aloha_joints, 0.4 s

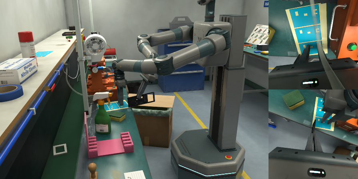R joints 85 -9 -101 88 60 -83 89, 585 197 68, 43 1 -90, 21 -97 8, 5. L joints 76 24 -87 75 78 -84 62, 703 149 13, 0 0 -100, 20 -98 0, 31. Torso joints 634. Base. Camera 780 1654 632, -11 -94 -33, -99 13 -3
[1.328, 0.423, -1.510, 1.302, 1.363, -1.473, 1.082, 0.24, 1.486, -0.160, -1.764, 1.536, 1.042, -1.453, 1.553, 0.04, 0.634, 0.000, 0.000, 0.000]

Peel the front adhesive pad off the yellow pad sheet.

[1.321, 0.419, -1.514, 1.289, 1.361, -1.468, 1.076, 0.25, 1.487, -0.135, -1.759, 1.539, 1.067, -1.449, 1.520, 0.00, 0.634, 0.000, 0.000, 0.000]
